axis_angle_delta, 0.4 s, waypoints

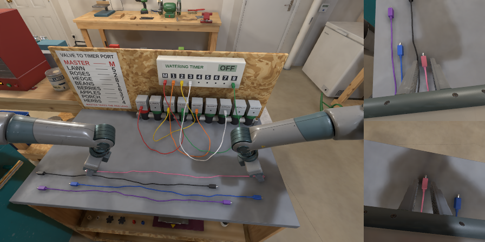R 501 -297 20, 1 -50 -87, -100 -3 0, 30. L 474 423 21, -2 50 -87, 100 4 0, 30. Base. Head 4 44. Camera 138 7 671, 71 5 -70, 7 -100 0

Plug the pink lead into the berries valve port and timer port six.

right position: 0.0 0.0 0.0; rotation: 0.82 -0.35 0.46 0.1; gripper: 0.0
left position: 0.0 -0.1 -0.1; rotation: -0.63 -0.55 -0.55 0.1; gripper: 0.0
base: 0.0 0.0 0.0
head: -0.1 0.0
